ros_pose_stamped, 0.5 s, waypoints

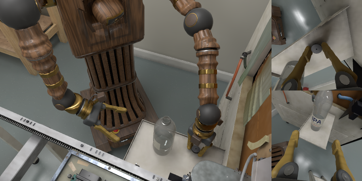R 483 -84 153, 43 70 -57, 85 -52 0, 100. L 628 166 28, 14 -9 -99, 88 46 8, 30. Camera 850 -134 839, -57 19 -80, 36 93 -4
right_pose: {position: {x: 0.4829, y: -0.0842, z: 0.1532}, orientation: {x: -0.775, y: -0.432, z: -0.403, w: 0.226}}
right_gripper: {position: 0.0997}
left_pose: {position: {x: 0.6285, y: 0.1658, z: 0.0277}, orientation: {x: 0.519, y: 0.851, z: -0.004, w: 0.082}}
left_gripper: {position: 0.0302}

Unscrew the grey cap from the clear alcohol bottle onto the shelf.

right_pose: {position: {x: 0.4832, y: -0.0840, z: 0.1533}, orientation: {x: -0.775, y: -0.432, z: -0.403, w: 0.226}}
left_pose: {position: {x: 0.6283, y: 0.1658, z: 0.0206}, orientation: {x: 0.519, y: 0.851, z: -0.003, w: 0.083}}
left_gripper: {position: 0.0005}
